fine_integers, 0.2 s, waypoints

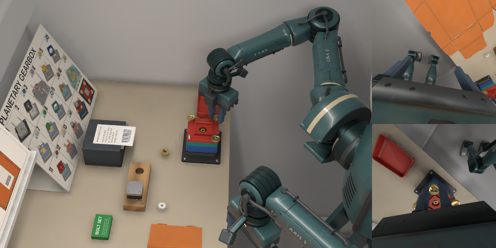R 153 -545 96, -1 0 -100, -28 96 1, 23. L 410 -73 247, 0 0 -100, 0 -100 0, 110. Base. Camera 877 372 1268, -39 -58 -72, -84 54 2
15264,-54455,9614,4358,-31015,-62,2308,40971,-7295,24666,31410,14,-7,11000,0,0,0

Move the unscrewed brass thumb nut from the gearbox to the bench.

15287,-54588,9714,11498,-29129,-23,1307,40989,-7328,24647,31415,15,-11,11000,8,-16,1
